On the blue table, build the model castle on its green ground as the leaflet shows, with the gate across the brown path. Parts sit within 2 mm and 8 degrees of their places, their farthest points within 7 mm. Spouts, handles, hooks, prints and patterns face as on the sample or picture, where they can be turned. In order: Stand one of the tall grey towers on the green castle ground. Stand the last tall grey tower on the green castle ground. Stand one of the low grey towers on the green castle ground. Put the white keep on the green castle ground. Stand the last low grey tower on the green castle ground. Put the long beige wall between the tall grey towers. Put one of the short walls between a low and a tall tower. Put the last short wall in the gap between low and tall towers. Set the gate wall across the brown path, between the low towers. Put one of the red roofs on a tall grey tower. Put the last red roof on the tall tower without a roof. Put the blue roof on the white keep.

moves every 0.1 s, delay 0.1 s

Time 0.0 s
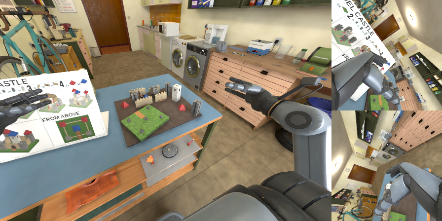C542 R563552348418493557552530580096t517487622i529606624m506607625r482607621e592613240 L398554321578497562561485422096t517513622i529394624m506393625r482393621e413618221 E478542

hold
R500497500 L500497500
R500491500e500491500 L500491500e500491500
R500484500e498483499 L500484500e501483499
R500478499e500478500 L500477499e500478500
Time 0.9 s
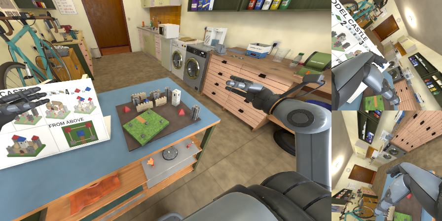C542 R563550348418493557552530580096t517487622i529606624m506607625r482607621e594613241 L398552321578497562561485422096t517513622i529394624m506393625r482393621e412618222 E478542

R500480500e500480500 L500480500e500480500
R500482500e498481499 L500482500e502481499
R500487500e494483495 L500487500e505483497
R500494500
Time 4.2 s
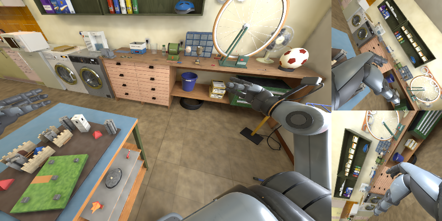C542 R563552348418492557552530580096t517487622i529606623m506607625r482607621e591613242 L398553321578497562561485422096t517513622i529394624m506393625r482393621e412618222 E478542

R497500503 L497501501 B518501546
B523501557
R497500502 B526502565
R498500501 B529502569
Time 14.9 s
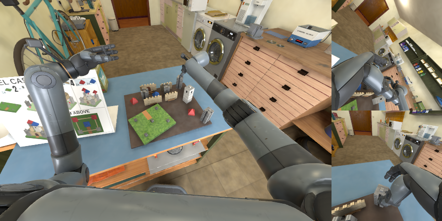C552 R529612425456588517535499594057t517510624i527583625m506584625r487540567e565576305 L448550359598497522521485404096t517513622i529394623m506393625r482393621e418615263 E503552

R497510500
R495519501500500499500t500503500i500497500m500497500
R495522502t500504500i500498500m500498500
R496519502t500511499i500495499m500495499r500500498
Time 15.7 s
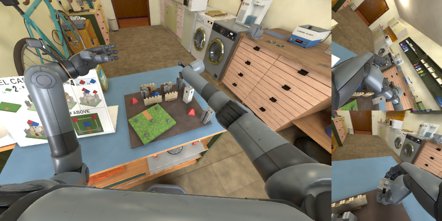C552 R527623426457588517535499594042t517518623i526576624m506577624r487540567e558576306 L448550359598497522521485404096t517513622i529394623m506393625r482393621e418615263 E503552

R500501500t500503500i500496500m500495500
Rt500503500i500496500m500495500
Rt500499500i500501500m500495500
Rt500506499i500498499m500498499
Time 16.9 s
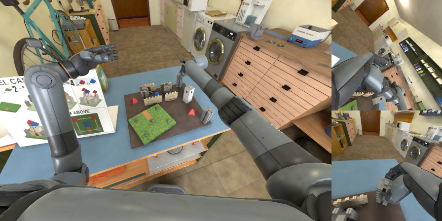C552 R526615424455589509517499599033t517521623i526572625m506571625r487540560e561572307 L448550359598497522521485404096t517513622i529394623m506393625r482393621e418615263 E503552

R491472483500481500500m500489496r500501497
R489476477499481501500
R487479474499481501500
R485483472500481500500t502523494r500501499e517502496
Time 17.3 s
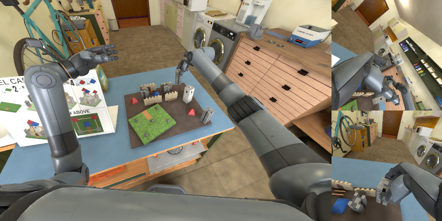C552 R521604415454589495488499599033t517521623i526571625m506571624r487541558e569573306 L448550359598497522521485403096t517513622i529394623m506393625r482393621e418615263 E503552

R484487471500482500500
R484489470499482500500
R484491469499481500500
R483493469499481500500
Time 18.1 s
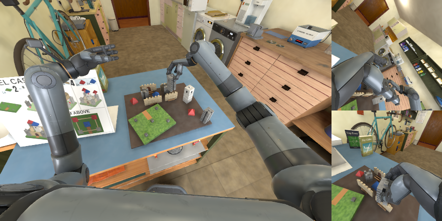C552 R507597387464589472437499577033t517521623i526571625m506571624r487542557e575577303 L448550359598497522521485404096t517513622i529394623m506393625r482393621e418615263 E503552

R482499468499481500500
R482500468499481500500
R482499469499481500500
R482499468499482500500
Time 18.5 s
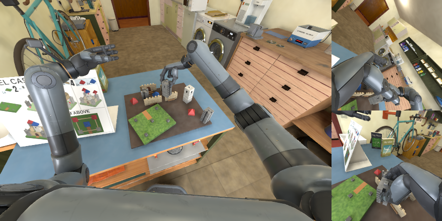C552 R500597373474589462417500556033t517521623i526571625m506571624r487542557e574578303 L448550359598497522521485404096t517513622i529394623m506393625r482393621e418615263 E503552

R482500468499482500500
R482501468500481500500
R483500468500481500500e494500502
R483501468499481500500e493500502
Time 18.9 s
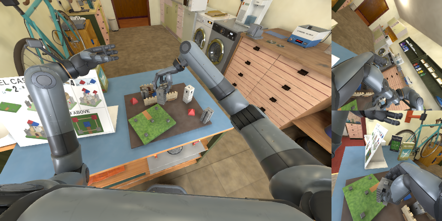C552 R493597358486589456405500530033t517521623i526571625m506571624r487542557e571579303 L448550359598497522521485404096t517513622i529394623m506393625r482393621e418615263 E503552

R482501468499481500500e490501501
R482502468500482501500
R483503468500482500500
R482504468499481500500
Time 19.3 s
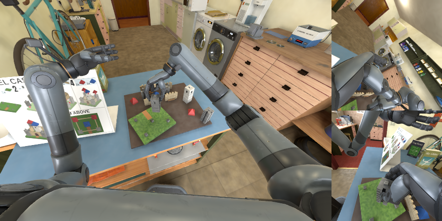C552 R486598344499589454400500502033t517521623i526571625m506571624r487542557e566580303 L448550359598497522521485404096t517513622i529394623m506393625r482393621e418615263 E503552

R482505468499481500500
R483507468500482500500
R483508469500482500500
R483511469500481500500e488495503
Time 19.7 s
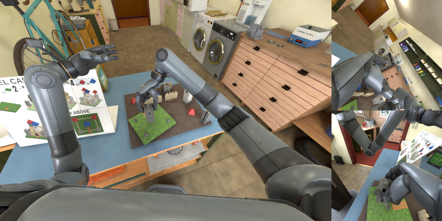C552 R478601330512589455404500474033t517521623i526571625m506571624r487542557e559582303 L448550359598497522521485404096t517513622i529394623m506393625r482393621e418615263 E503552

R484513471500481500500e492487506
R488516477499482500500e490484507
R491518483499482500500e487483506
R494517490500484501500e486484506
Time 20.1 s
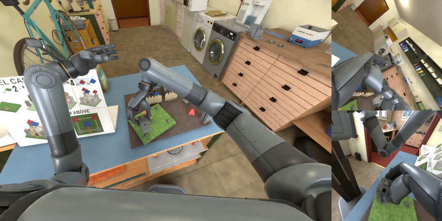C552 R473609319525588460415500447033t517521623i526571625m506571624r487542557e554575306 L448550359598497522521485404096t517513622i529394623m506393625r482393621e418615263 E503552

R497515496500487501500t503523494r500501499e487487504
R499508499500493500500e491493502
R500502500500498500500e497498500
hold
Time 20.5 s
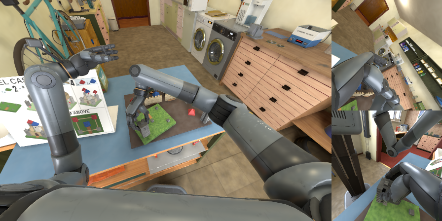C552 R473613318529588464422500437033t517521623i526572625m506571624r486543556e551572307 L448550359598497522521485404096t517513622i529394623m506393625r482393621e418615263 E503552

hold
R502502499
R503504499500499500500e503496502
R502504500e501493503
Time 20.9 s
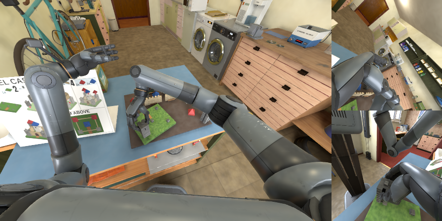C552 R473614318530588464423500436033t517521623i526572625m506571624r486543556e551571307 L448550359598497522521485404096t517513622i529394623m506393625r482393621e418615263 E503552

R501503501e501494502
R500503500e499498501
R500504500
R500506499
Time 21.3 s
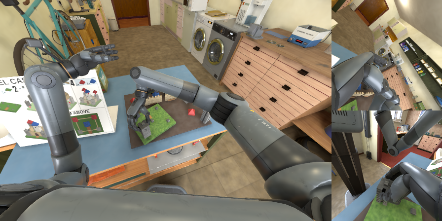C552 R473615318530588464423500436033t517521623i526572625m506571624r486543556e551570308 L448550359598497522521485404096t517513622i529394623m506393625r482393621e418615263 E503552

R500508500
R500509500
R501510500
R501510500
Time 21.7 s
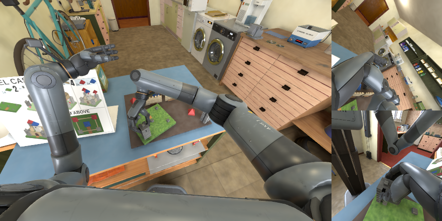C552 R473619318529588464423499436033t517521623i526571625m506571624r486543556e551572307 L448550359598497522521485404096t517513622i529394623m506393625r482393621e418615263 E503552

R500510500
R501510500
hold
hold
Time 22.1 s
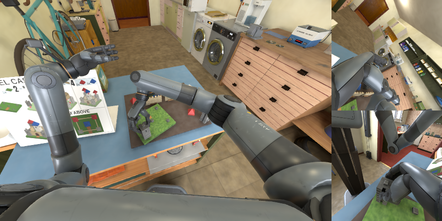C552 R473619319529589464423499436033t518521623i526571624m506571624r486543556e550572308 L448550359598497522521485403096t517513622i529394623m506393625r482393621e418615263 E503552

R501505500t500517496i499492498m500493498
R501502500t500506499i500497499m500497499
R501502500t500499500i500501500m500501500
Rt500499500i500501500m500501500
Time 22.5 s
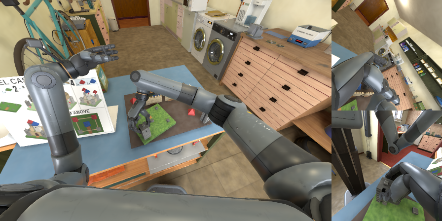C552 R473619318530588464423499436035t518520623i526572624m506572624r486543556e550572307 L448550359598497522521485404096t517513622i529394623m506393625r482393621e418615263 E503552

Rt500498500i500502500m500502500
Rt500498500i500502500m500502500
Rt500495500i501506500m500506500r500499502
R500497500t499492500i501508500m500508500r500499505
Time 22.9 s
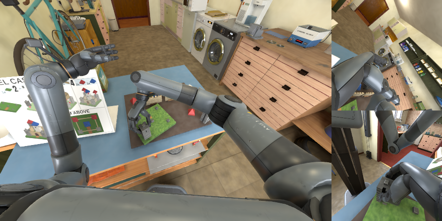C552 R474619318530588464423500436041t518518623i526575624m506575624r486543556e551572307 L448550359598497522521485404096t517513622i529394623m506393625r482393621e418615263 E503552

R498486502t499494500r500499506
R499474505t499498500i500502500m500502500r500499505
R507470507503500503500t499497500i500503500m500503500r500499505e513485505
R518472508507500506500r500499504
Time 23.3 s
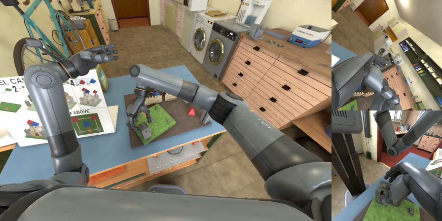C552 R474610320528590465423499436053t517512623i527581624m506581624r487541563e553568308 L448550359598497522521485404096t517513622i529394623m506393625r482393621e419615263 E503552

R533481507511501508500r500499504
R544491507513501510500t500499500
R548496507513500511500
R547498507513500510500
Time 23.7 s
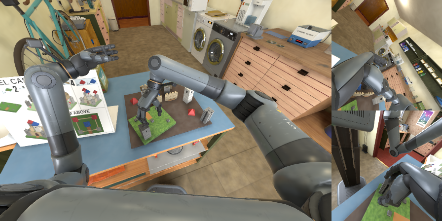C552 R490605324514598483422500437057t517510623i527584624m506583624r487540567e576568306 L448550359598497522521485403096t517513622i529394623m506393625r482393621e418615263 E503552

R546499506514501510500
R545499506514501510500e553501472
R546499506514500510500e549500468
R547500507514500511500e545500464
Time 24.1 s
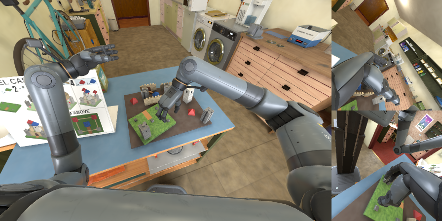C552 R510604328498600505422501438057t517510623i527584624m506583624r487540567e600569293 L448550359598497522521485403096t517513622i529394623m506393625r482393621e418615263 E503552

R547501507513500511500e542499460
R546501506513500510500
R546501507514501510500
R546502507514501510500
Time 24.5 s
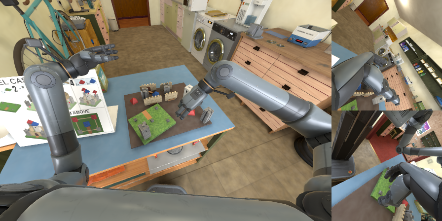C552 R530604332481595526421501438057t517510623i527584624m506583624r487540567e617568274 L448550359598497522521485403096t517513622i529394623m506393625r482393621e418615263 E503552

R546503507514500510500
R546504508514500511500
R545506509514501511500e515492460
R544508509514501510500
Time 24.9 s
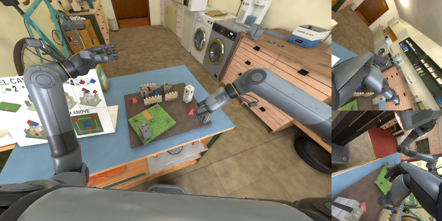C552 R550606336466583545421500439057t517510623i527584624m506583624r487540567e626565255 L448550359598497522521485403096t517513622i529394623m506393625r482393621e418615263 E503552

R540510509514500510500
R533513509514500510500
R521517508513501509500
R510517506510501507500
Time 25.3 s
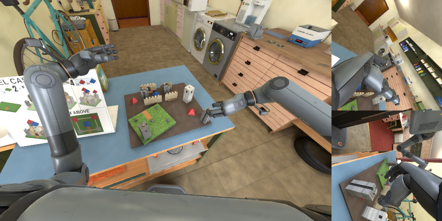C552 R564611341455566560420500440057t517510623i527584624m506583624r487540567e627570245 L448550359598497522521485403096t517513622i529394623m506393625r482393621e418615263 E503552

R503509504505500504500
R500503501502500501500
R499500500
hold
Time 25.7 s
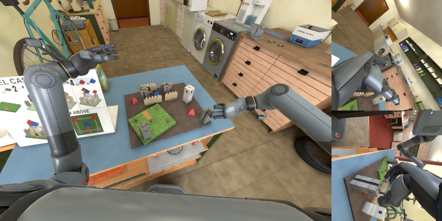C552 R565613342453561564420500440057t517510623i527584624m506583624r487540567e626573243 L448550359598497522521485404096t517513622i529394623m506393625r482393621e418615263 E503552

hold
R500502500
R497510503
R495519506499499500500t500504500i500497500m500498500
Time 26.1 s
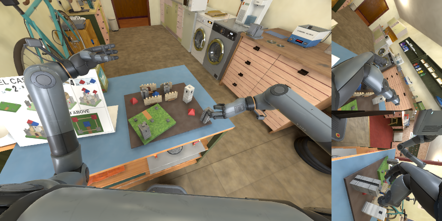C552 R564615342453561564420501440057t517510623i527584624m506583624r487540567e626574244 L448550359598497522521485404096t517513622i529394623m506393625r482393621e418615263 E503552

R495521506i500498500m500499500e495509510
R495519506t501510500i500495500m500496500r500500498
R496514504t500504500i500496500m500496500r500501500
R498509502t500504500i500495500r500501500
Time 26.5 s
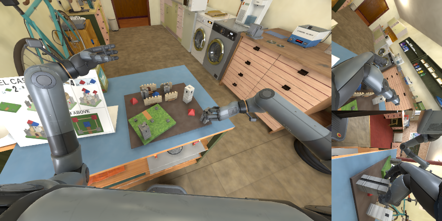C552 R562623345452561563420500439046t517517623i527579624m506580624r487540566e624578247 L448550359598497522521485404096t517513622i529394623m506393625r482393621e418615262 E503552

R499504501t499503500i500495500m500496500r500500501
R500502501i500496500m500496500
Rt500503500i500496500m500496501
Rt500503500i500496500m500496501
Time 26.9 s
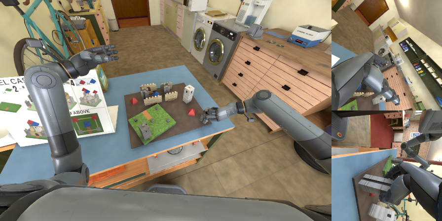C552 R562625345452561563420500439039t516519623i526575624m506575624r487540567e623579248 L448550359598497522521485404096t517513622i529394623m506393625r482393621e418615263 E503552

Rt501500500i500501500m500496500
Ri500501500m500499500
Rt501509499i500496500m500496499r500500499
Rt501519496i499491498m500493497r500500497
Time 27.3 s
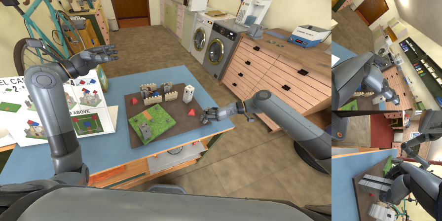C552 R562625345452561563420500439038t517519623i526574625m506574625r487540567e623579248 L448550359598497522521485404096t517513622i529394623m506393625r482393621e418615263 E503552

Rt501524494i499488498m500489496
Rr500500497
R500498500500501500500t502523494i499488498m500488497r500500497
R499492500500504500500r500500497
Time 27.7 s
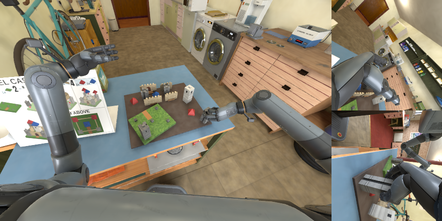C552 R562624345453561563420500440035t516522623i526573625m506573624r487540563e623579247 L448550359598497522521485404096t517513622i529394623m506393625r482393621e418615263 E503552

R498485500500507500500r500500497
R495479503500512500500r500500497
R492475508500516499500
R486474514500518499500r500501497
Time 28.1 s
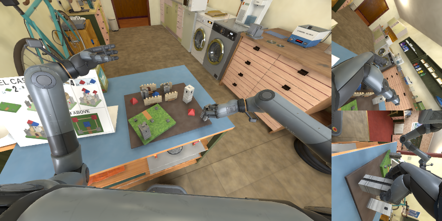C552 R560616347465562570411501455035t516522623i526573625m506573625r487540559e626573244 L448550359598497522521485403096t517513622i529394623m506393625r482393621e418615263 E503552

R479475519501518500500e505478509
R473481521501518500500e502480518
R471486521500518500500e499489521
R469489517500516501500r500501499e494506521
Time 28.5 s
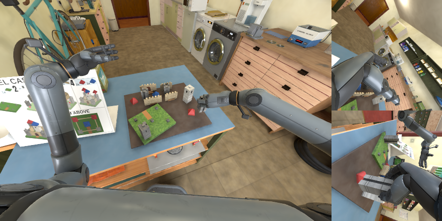C552 R550608356486562577402501481035t516522623i526573625m506573625r487541557e627566251 L448550359598497522521485404096t517513622i529394623m506393625r482393621e418615263 E503552

R468491513501515501500
R466494511501515500500
R463496509501517500500
R460498506501519500500
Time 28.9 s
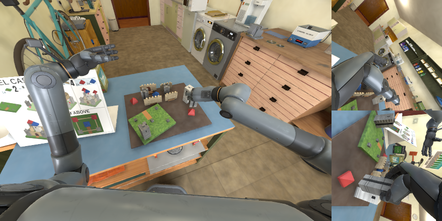C552 R536605361503562578400500504035t516522623i526573625m506573625r486542557e618583260 L448550359598497522521485404096t517513622i529394623m506393625r482393621e418615263 E503552

R459500502501519500500
R459500496501518499500
R460501490500518499500
R462502484500519500500
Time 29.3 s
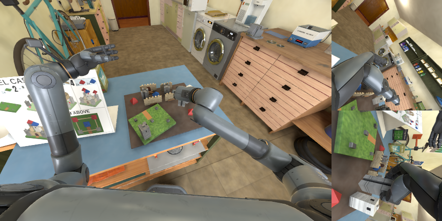C552 R520605360525562575405500532035t516521623i526573625m506573625r486542556e598602268 L448550359598497522521485404096t517513622i529394623m506393625r482393621e418615263 E503552

R465503479501519500500
R468504476501518499500
R472506473501518499500
R479509473500518500500
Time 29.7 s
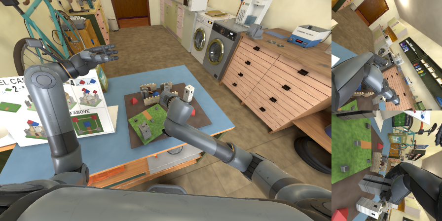C552 R506607349545561565418500557035t516521623i526573625m506573625r486542556e578611272 L448550359598497522521485404096t517513622i529394623m506393625r482393621e418615263 E503552

R485512475500518500500
R491513481500517500500
R495514489500515500500
R498511496500510499500
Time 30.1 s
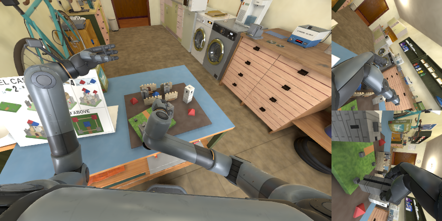C552 R502612341560562551435499576035t516521623i526573625m506573625r486542556e566615270 L448550359598497522521485404096t517513622i529394623m506393625r482393621e418615263 E503552

R499505499500504499500
R500501500
hold
hold
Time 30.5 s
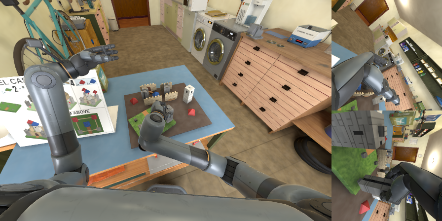C552 R502614340562561549438500579035t516521623i526573625m506573625r486542556e565615270 L448550359598497522521485404096t517513622i529394623m506393625r482393621e418615263 E503552

R501501499501499501500
R501502499501498502500
R501502499501499502500
R501502499
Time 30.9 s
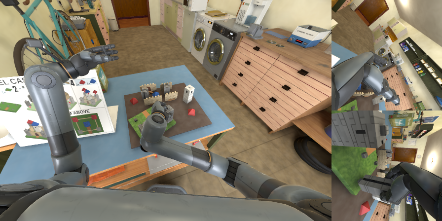C552 R502615340560562551437497578035t516521623i526573625m506573625r486542556e566615269 L448550359598497522521485404096t517513622i529394623m506393625r482393621e418615263 E503552

R500503499
R500504500
R500506500
R500509500
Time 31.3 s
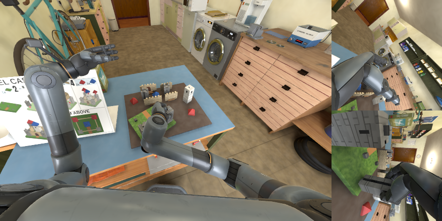C552 R502616340560562551437497578035t516522623i526573625m506573625r486542556e567616268 L448550359598497522521485404096t517513622i529394623m506393625r482393621e418615263 E503552

R501510500
R501510500
R501511500t504523494
R501510500
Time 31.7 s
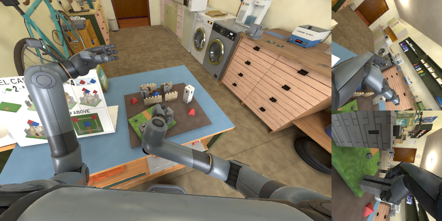C552 R502619340560561551437496578035t515522623i526572625m506573625r486542556e568616267 L448550359598497522521485403096t517513622i529394623m506393625r482393621e418615263 E503552

R501510500
hold
hold
hold
R501505501t503512498i500494499m500494498
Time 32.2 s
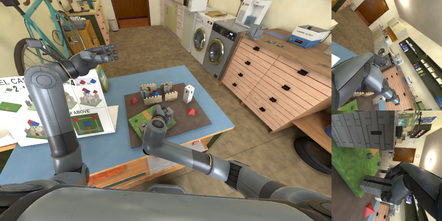C552 R502620340560561552437496578034t513522623i526572625m506573625r486542556e568616267 L448550359598497522521485403096t517513622i529394623m506393625r482393621e418615263 E503552

R501502501t501500500i500499500m500499500
Rt500499500i500501500m500501500
Rt500499500i500502500m500502500
R502502500t500499500i500503500m500502500
